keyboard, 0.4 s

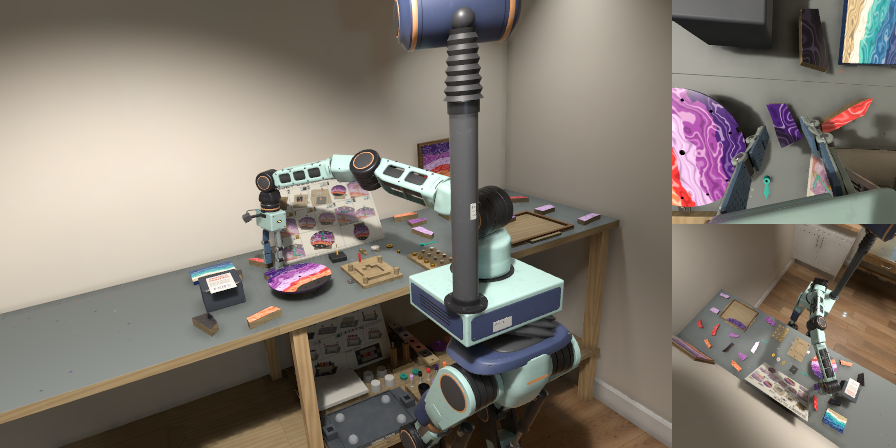R -280 593 1398, -10 99 -1, -66 -6 75, 57. Base. Camera 648, -3 33 94, 99 11 0

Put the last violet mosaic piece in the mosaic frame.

> a1 f18
